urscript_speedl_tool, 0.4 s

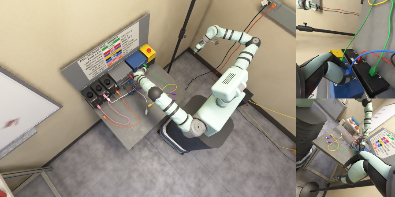R 472 1068 821, 0 100 0, -84 0 -54, 13, tips 12 21 105, 13 57 105, 5 36 62. L 0 1164 680, -39 81 43, -73 2 -68, 6, tips 14 -26 104, 13 -50 105, 5 -38 52. Base. Camera 1304, 5 94 34, 100 -6 0

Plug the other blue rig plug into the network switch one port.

speedl(in_tool([0.001, -0.001, 0.000, 0.00, 0.00, 0.00]), a=5) # right
rq_move(214) # right
set_thumb([0.000, 0.000, 0.000]) # right
set_index([0.000, 0.000, 0.000]) # right
set_middle([0.000, 0.000, 0.000]) # right
speedl(in_tool([-0.020, 0.011, 0.014, 0.00, 0.00, 0.00]), a=5) # left
rq_move(255) # left
set_thumb([0.007, -0.052, -0.033]) # left
set_index([0.015, 0.049, -0.038]) # left
set_middle([0.000, 0.003, 0.003]) # left
set_base([0.000, 0.000, 0.000])
